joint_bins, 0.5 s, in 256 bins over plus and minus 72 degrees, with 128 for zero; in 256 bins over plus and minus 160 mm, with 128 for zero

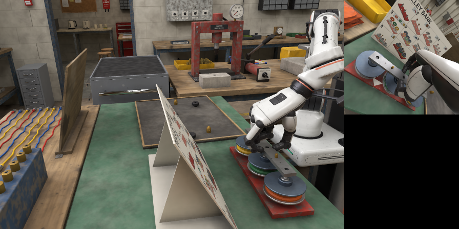R joints -57 14 92 -59 74 50, 484 436 91, -1 -11 -99, 100 -2 -1, 13, tips 24 43 154, 25 90 156, 9 64 89, -14 61 79, -31 59 72. Torso joints 347. Base. Camera 854 1090 501, -12 -92 -37, -99 14 -3

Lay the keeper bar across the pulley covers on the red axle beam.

128 128 130 128 126 130 0 128 128 128 128 128 128 128 128 128 128 128 128 128 128 128 128 128 128 128
